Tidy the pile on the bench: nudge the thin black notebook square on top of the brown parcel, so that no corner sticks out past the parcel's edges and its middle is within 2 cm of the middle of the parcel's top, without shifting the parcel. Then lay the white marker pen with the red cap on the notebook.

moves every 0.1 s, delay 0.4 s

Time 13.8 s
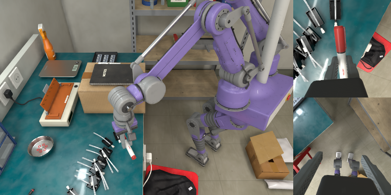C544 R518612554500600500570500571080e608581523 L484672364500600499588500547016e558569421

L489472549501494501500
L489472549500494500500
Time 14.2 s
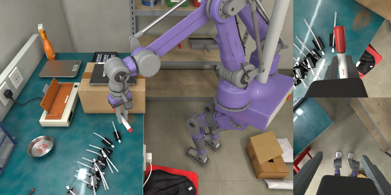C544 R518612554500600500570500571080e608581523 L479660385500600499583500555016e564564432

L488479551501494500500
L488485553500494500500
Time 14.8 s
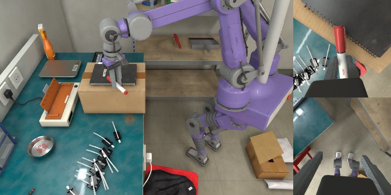C544 R518612554500600500570500571080e608581523 L471642418500600500575500567016e570561441

L496500517
hold
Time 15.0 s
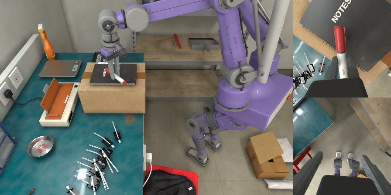C544 R518612554500600500570500571080e609581523 L468640430500600499571500570016e570562444

L500500501
L500500500
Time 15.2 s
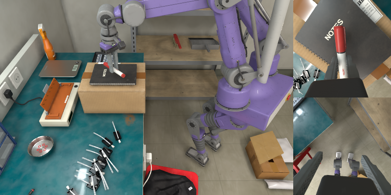C544 R518612554500600500570500571080e609581523 L466640440501600500568500573016e568562446

L500502500
L500511500
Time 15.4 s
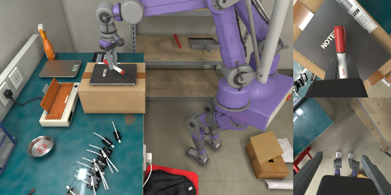C544 R518612554500600500570500571080e609581523 L465640444501600500568500574016e567563446

L500519500500499501500
L500519500
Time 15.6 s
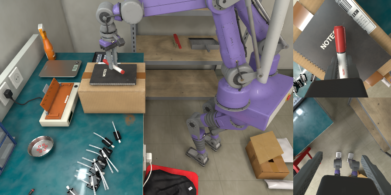C544 R518612554500600500570500571080e609581523 L465640444500600500568499574016e567563446

L500513500
L500507500
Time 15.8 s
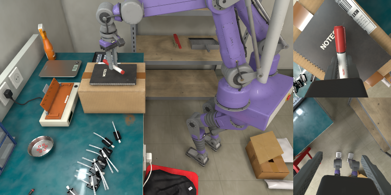C544 R518612554500600500570500571080e609581523 L465641444500600500568499574016e567563446

hold
hold
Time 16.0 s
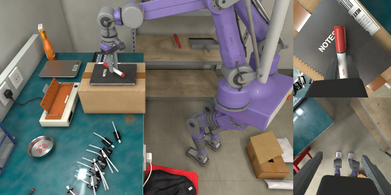C544 R518612554500600500570500571080e609581523 L465646444499600500567500574016e567563446

hold
hold
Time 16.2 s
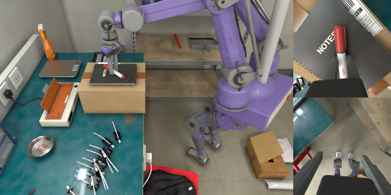C544 R518612554500600500570500571080e609581523 L465648444499600500567500574016e567563446

hold
hold
L500500500
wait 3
L500500500500500500524
L500498499500500500527
L501484499
L503467500500501500533
L512455500
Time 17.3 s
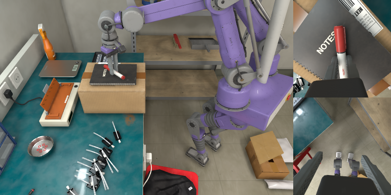C544 R518612554500600500570500571080e609581523 L465648444500600500567500574016e566563446

L519451499500500500524
L520458499
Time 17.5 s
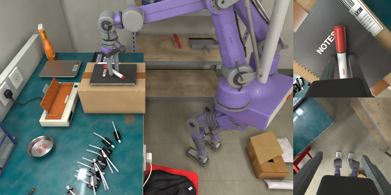C544 R518612554500600500570500571080e609581523 L465648444500600500567500574034e567563446

L515470499
L508485499
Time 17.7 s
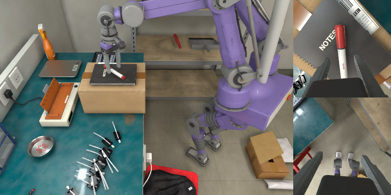C544 R518612554500600500570500571080e608581523 L465641444500600500568500574056e568563446

L502495500
L500500500
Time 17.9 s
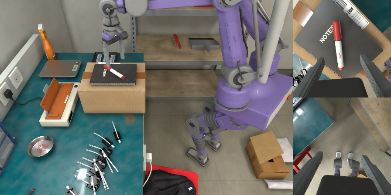C544 R518612554500600500570500571080e608581523 L469630444500600500568500574080e573560446

hold
hold
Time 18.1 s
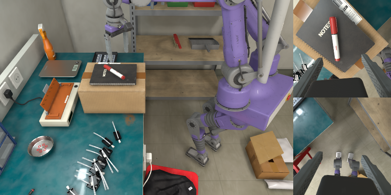C544 R518612554500600500570500571080e608581523 L473623444500600500568500574080e577559446

hold
hold
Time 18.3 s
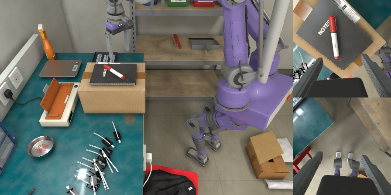C544 R518612554500600500570500571080e608581523 L473622444500600500568500574080e578559446

hold
hold
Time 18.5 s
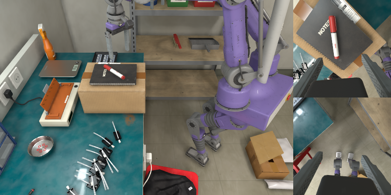C544 R518612554500600500570500571080e609581523 L473622444500600500568500574080e578559446

hold
hold
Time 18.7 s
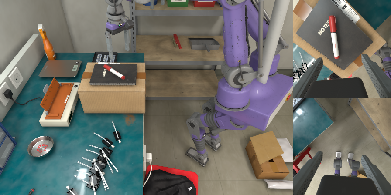C544 R518612554500600500570500571080e609581523 L473622444500600500568500574080e578559446

hold
hold
